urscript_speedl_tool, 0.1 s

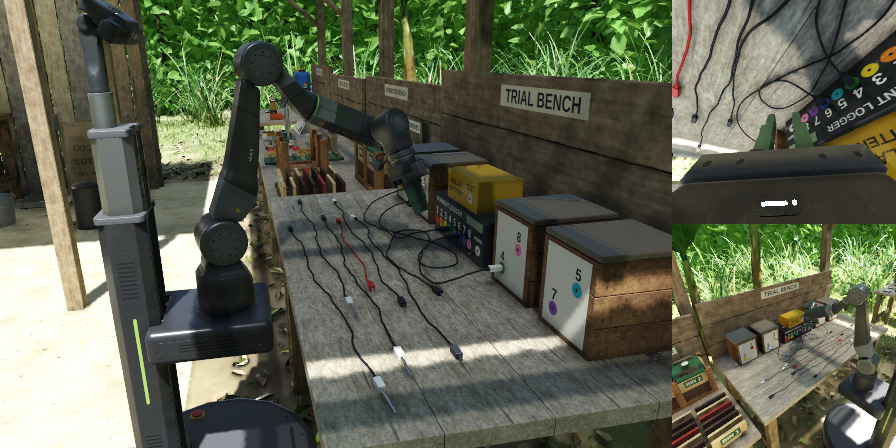R 206 380 1315, 32 91 -26, 64 0 77, 23. Base. Camera 512, -1 30 95, 100 3 0

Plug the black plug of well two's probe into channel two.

speedl(in_tool([-0.162, -0.202, 0.136, 0.31, 0.04, 0.83]), a=5)
rq_move(202)
set_base([0.000, 0.000, 0.00])
